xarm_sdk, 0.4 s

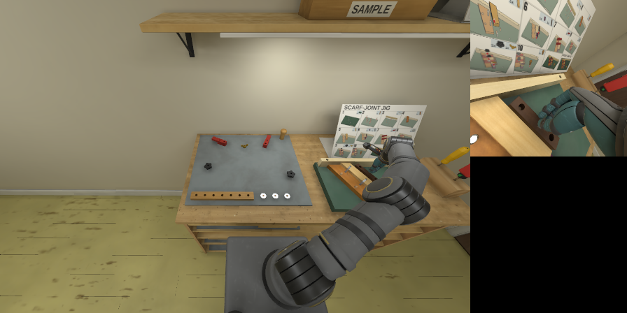R 451 -478 955, -6 13 -99, 41 -90 -15, 0, tips 13 32 105, 20 44 106, 5 42 105. Base. Head 0 49. Camera 18 157 1545, 66 0 -75, 0 -100 0
arm.set_servo_cartesian([451.4, -477.5, 955.3, -171.5, 0.2, 24.8])
arm.set_gripper_position(0)
arm.move_thumb(13.2, 32.5, 104.6)
arm.move_index(20.2, 44.1, 105.7)
arm.move_middle(5.0, 42.1, 105.1)
base.move(0.0, 0.0, 0.0)
head.move(0.0, 48.6)

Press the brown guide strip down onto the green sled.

arm.set_servo_cartesian([451.2, -476.9, 952.0, -171.5, 0.2, 24.8])
arm.move_thumb(14.2, 45.0, 100.8)
arm.move_index(18.1, 36.6, 103.7)
arm.move_middle(5.0, 37.1, 103.2)
base.move(0.0, 0.1, 0.0)
